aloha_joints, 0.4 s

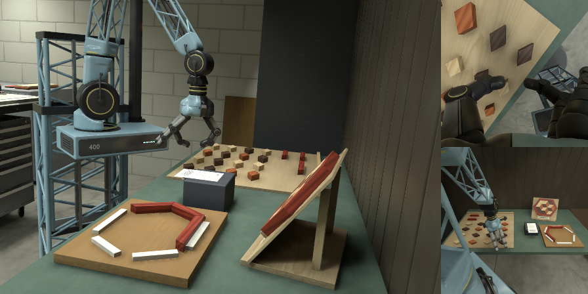R joints -77 4 -39 142 2 36 151, 354 225 83, 1 -2 -100, -43 -90 1, 33, tips 0 -29 158, 30 124 157, 0 27 160, -30 125 157. Torso joints 454. Base. Camera 1388 -509 361, -76 62 -21, 62 78 6
[-1.336, 0.065, -0.686, 2.473, 0.039, 0.621, 2.630, 0.22, 0.000, -0.029, 0.158, 0.030, 0.124, 0.157, 0.000, 0.027, 0.160, -0.030, 0.125, 0.157, 0.454, 0.000, 0.000, 0.000]

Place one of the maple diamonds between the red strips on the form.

[-1.399, 0.112, -0.579, 2.493, 0.116, 0.559, 2.601, 0.22, 0.000, -0.029, 0.158, 0.030, 0.124, 0.158, 0.000, 0.027, 0.160, -0.030, 0.124, 0.157, 0.454, 0.000, 0.000, 0.000]
